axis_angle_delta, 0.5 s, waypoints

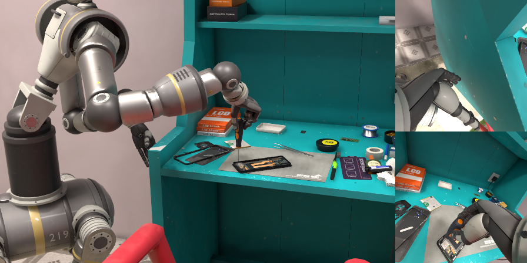R 523 -486 872, -5 25 -97, 98 20 0, 14, tips 14 24 104, 20 52 106, 5 49 105, -9 37 47, -18 35 43. L 356 -233 727, -15 -90 -41, -48 -30 83, 81, tips 13 10 103, 18 -89 104, 3 -89 105, -11 -90 102, -24 -88 86. Camera -230 -1834 1407, 39 86 -34, 90 -43 -3

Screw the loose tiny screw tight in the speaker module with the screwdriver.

right position: 0.2 0.2 0.0; rotation: 0.00 -0.01 1.00 26.0; gripper: 0.0; thumb: 0.1 1.1 -0.3; index: -0.1 -0.9 -0.4; middle: 0.0 0.0 0.0; ring: 0.0 0.0 0.0; little: 0.0 0.0 0.0
left position: 0.0 0.0 0.0
